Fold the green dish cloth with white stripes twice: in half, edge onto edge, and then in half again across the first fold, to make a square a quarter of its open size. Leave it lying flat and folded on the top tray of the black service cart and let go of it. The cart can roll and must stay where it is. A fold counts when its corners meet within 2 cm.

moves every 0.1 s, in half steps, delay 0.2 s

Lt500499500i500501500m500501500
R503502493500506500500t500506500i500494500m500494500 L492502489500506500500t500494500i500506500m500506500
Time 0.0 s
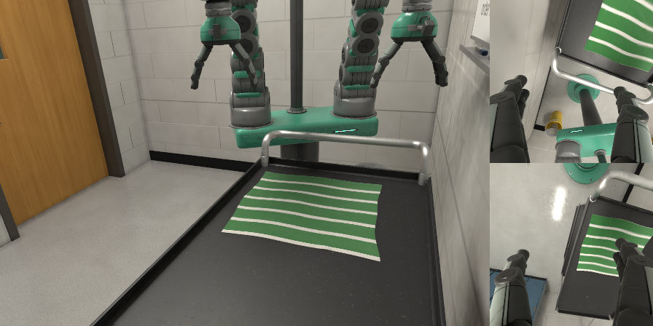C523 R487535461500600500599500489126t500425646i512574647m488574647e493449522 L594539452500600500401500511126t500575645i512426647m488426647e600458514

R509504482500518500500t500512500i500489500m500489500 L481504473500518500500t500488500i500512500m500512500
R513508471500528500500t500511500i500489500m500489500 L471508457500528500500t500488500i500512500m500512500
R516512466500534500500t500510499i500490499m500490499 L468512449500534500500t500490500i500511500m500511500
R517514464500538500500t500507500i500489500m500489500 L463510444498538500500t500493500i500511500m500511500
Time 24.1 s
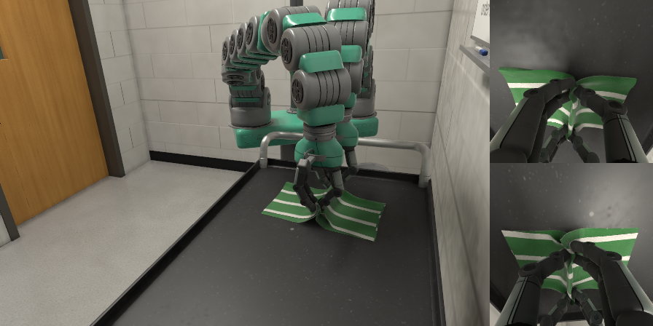C523 R534587404501600503412500548000t500492645i512506646m488507647e516508462 L547588427497600496587501451000t500511645i512496646m488497647e569495486

R527418472482508479500 L537420470483508477500
R534436467482510473500 L544436465482508473500
R539452462482510471500 L550452462482508471500
R539464462484508470500 L551464459484508469500
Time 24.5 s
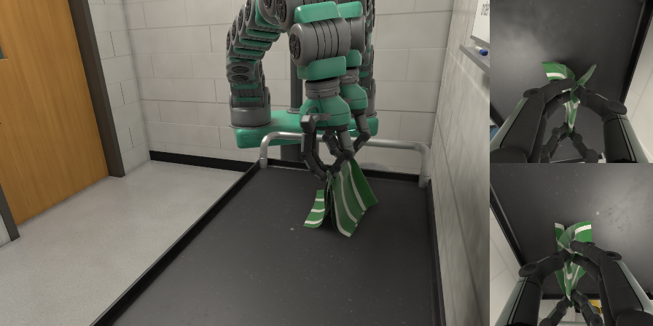C523 R539568400511599493415513551000t500492645i512506646m488507647e515496466 L553569423506599486585487448000t500511645i512497646m488497647e569486491

R541474459484508469500 L551476458484506469500
R539486462484506469500 L548486462484506469500
R529492470482504473500 L535494473486504472500
R517496482486502478500 L523498483488500480500
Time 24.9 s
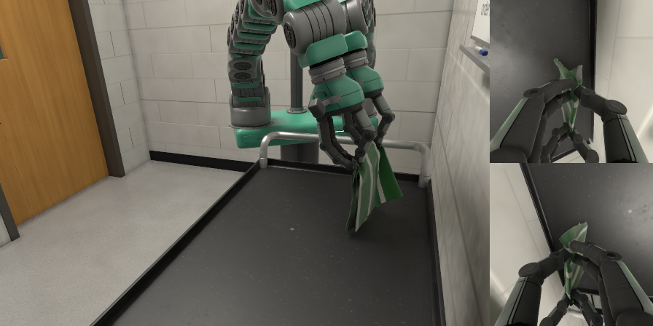C523 R548561392531593481424536553000t500492645i512506646m488507647e512493467 L564561413526593474576464446000t500511645i512497646m488497647e566487491

R507498493 L511500494491500487500
R501500496497502494500t500522488 L504498499
hold
R496500499
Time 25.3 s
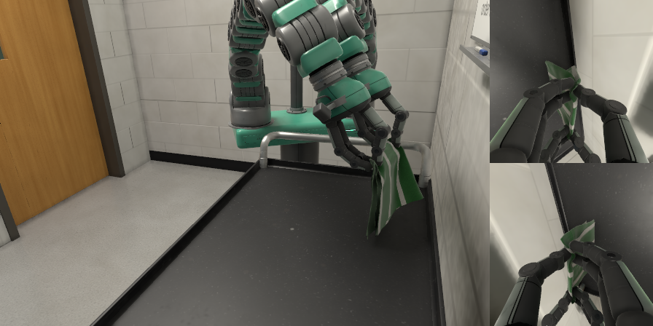C523 R554559388544586473431552550000t500492645i512506646m488507647e511492468 L569560409539586466569449449000t500511645i512497646m488497647e563490492

hold
hold
hold
hold
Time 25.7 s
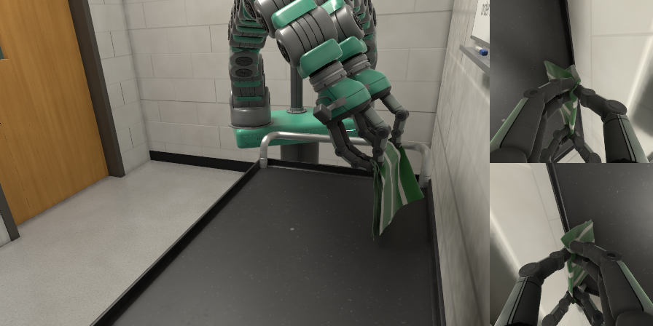C523 R554559388545585472432553551000t500492645i512506646m488507647e511491469 L570560409539585466568448449000t500511645i512497646m488497647e562490492

R481514508498500498500 L486512511497500496500
R465528521495500493500 L470526522495500493500
R449528532489502488500 L454530533490500490500
R443524540487502486500 L447528543489498486500
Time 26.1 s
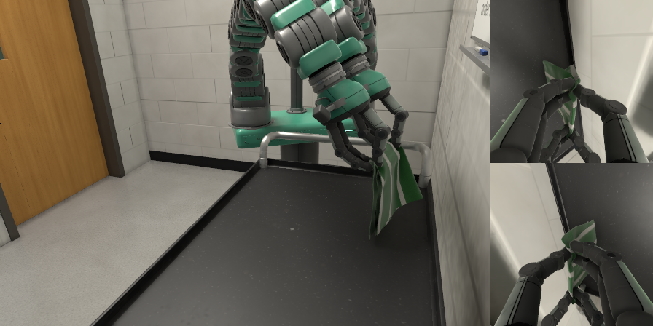C523 R553561388545585472432553550000t500492645i512506646m488507647e510491469 L569561410540585465568447449000t500511645i512497646m488497647e561490493

R435524545489500488500 L436524549489500488500
R428522551e448482539 L431522552495500493500
R424524551 L429524555
R422528552 L425528555
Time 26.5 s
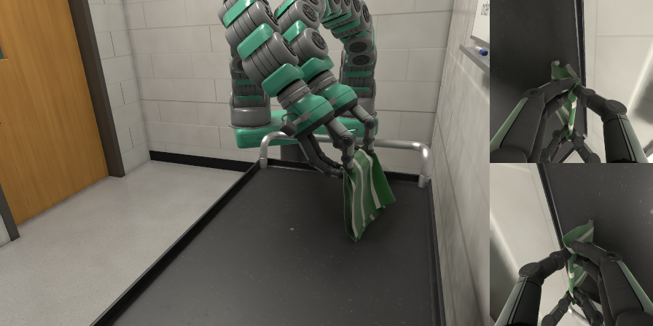C523 R542567397553577465438563546000t500492645i512506646m488507647e500486478 L557567418547578459563438453000t500511645i512497646m488497647e549493502

R429538553 L431538554
R432546548 L435548551
R441558540 L443556544
R451566532 L454566535
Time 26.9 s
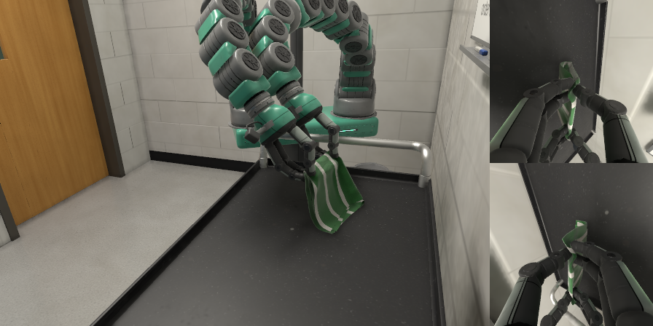C523 R526573408553577465438564545000t500492645i512506646m488507647e489484485 L542574429548577459562437454000t500511645i512497646m488497647e538496510

R464562523 L466564525
R476550515 L479550516
R485532505 L487532509
hold
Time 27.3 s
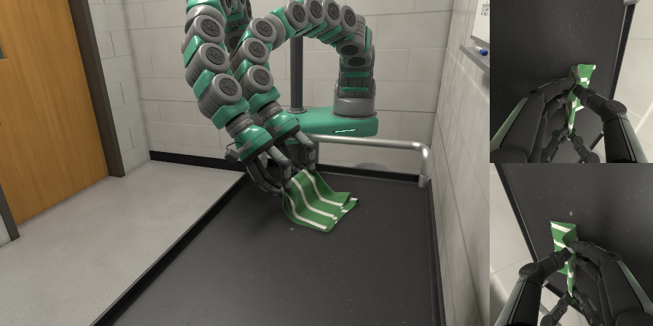C523 R517586415554577465438564545000t500492645i512506646m488507647e479489486 L533586437548577459562437454000t500511645i512497646m488497647e530504513

L498502502
hold
hold
R497500496498502500500
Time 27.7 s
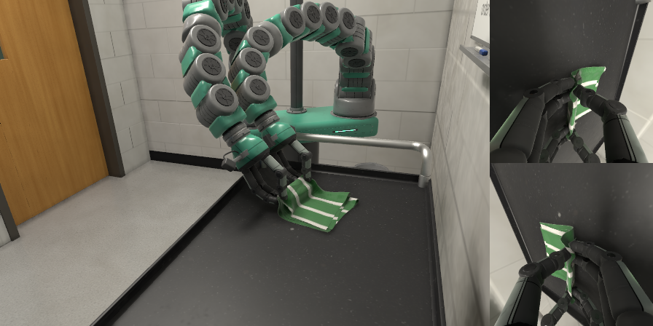C523 R515590416553577465438564545000t500492645i512506646m488507647e477492486 L531591438548578459562437454000t500511645i512497646m488497647e529507513

R498500498498506500500 L504496497498504500500
R498498498500512500500 L507496495498510500500
R500498498500514500500 L511498494500512500500
R500500498500512500500 L511500496500512500500
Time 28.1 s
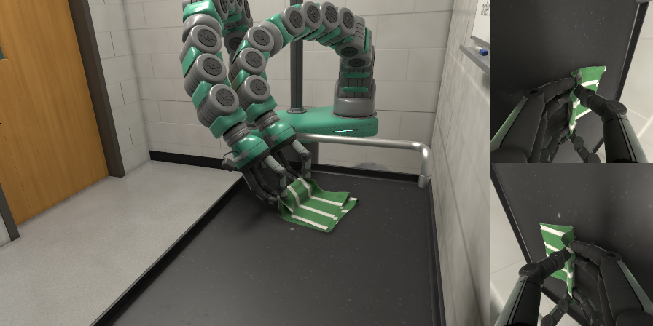C523 R515590416553577464438564546000t500492645i512506646m488507647e477492486 L531591437547578458562437453000t500511645i512497646m488497647e529507513

R498500498500508500500 L506500499500508500500
L502500500
hold
hold
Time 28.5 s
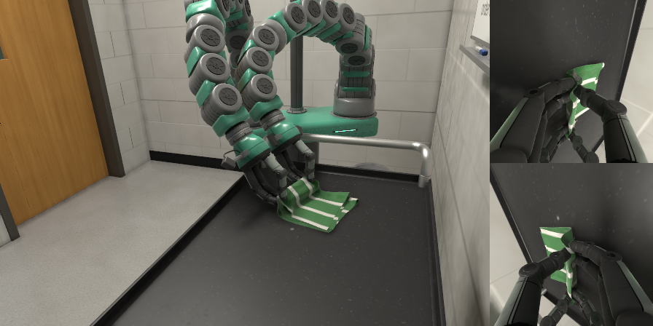C523 R515591416550577460442564551000t500492645i512506646m488507647e478491488 L533591436544577454558437448000t500511645i512497646m488497647e531505515

R501480496 L502480500
R505460493 L506460497
R512444488 L515442491
R519438482 L524434485
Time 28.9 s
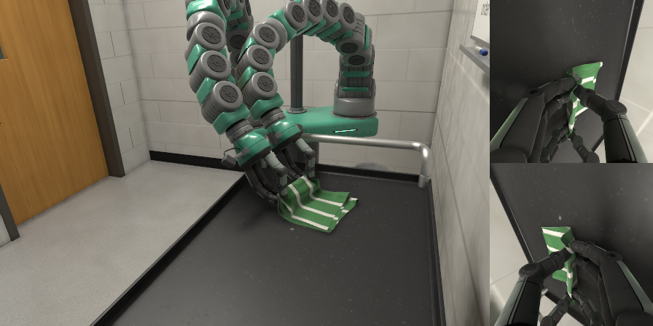C523 R516588416550577460442564551000t500492645i512506646m488507647e479490488 L533588436544578454558437448000t500511645i512497646m488497647e531504515

R528438476 L532432477
R533444471 L537440472
R533456471 L536454475
R526472477 L529470480
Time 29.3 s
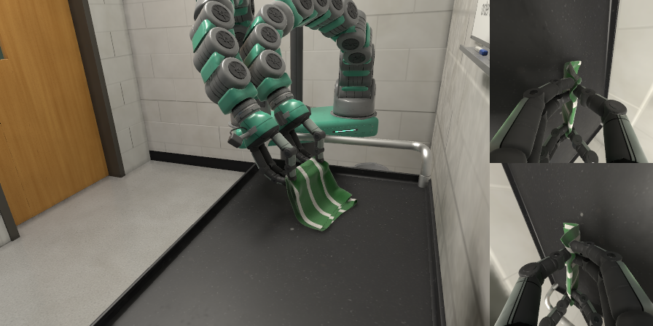C523 R521575412549577460442563551000t500492645i512506646m488507647e486483490 L539575432543578454558437448000t500511645i512497646m488497647e535496515

R514486487 L518484488
hold
hold
hold
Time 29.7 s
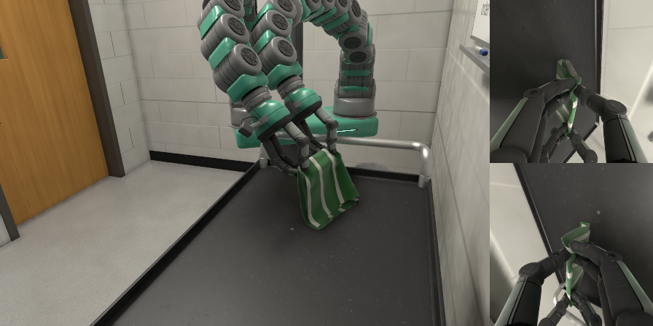C523 R526570409549577460442563551000t500492645i512506646m488507647e492480489 L543570428543578454558437448000t500511645i512497646m488497647e540492513

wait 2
R491508508500502500500 L496510509500502500500
R485518517500506500500 L491520518500504500500
R479530527500508500500 L487530527500506500500
R476538533500508500500 L484536532500508500500
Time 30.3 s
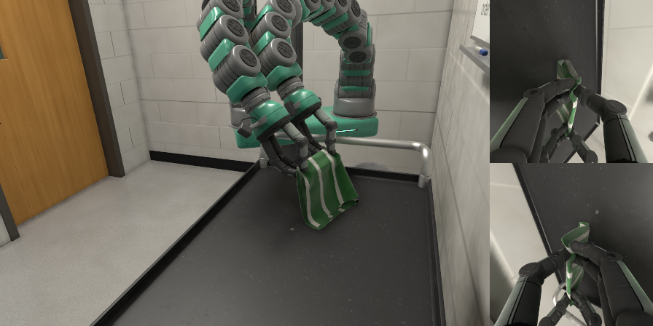C523 R525571410549577459443564552000t500492645i512506646m488507647e491480489 L543571429543578454557437448000t500511645i512497646m488497647e540492513

R476542533500508500500 L484544532500508500500
R476544531500508500500 L485546529500506500500
R479548529500506502500 L485548527500506500500
R480546524500506502500 L486550523500506500500
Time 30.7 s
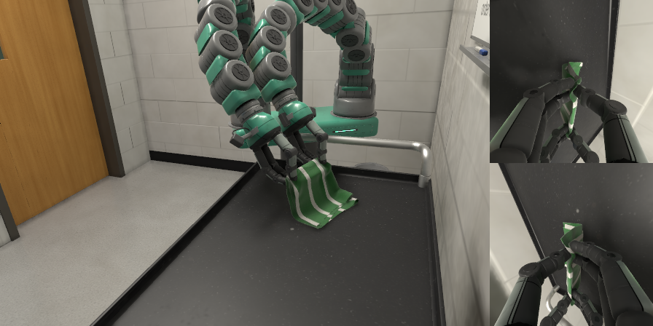C523 R520580417547577457446564555000t500492645i512506646m488507647e486482493 L539580435541577452554437445000t500511645i512497646m488497647e536494518

R484542521500506500500 L491544518500504500500
R489530514500504500500 L494532513
R493516503 L495516507
hold
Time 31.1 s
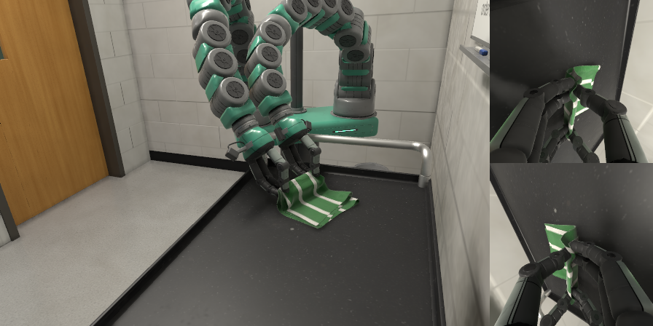C523 R517589422546577455448564557000t500492645i512506646m488507647e479487494 L537590440539577450552437443000t500511645i512497646m488497647e532499522

R498498498
hold
R496498499 L498498502
R492498502 L495498505
R491496506 L492496510
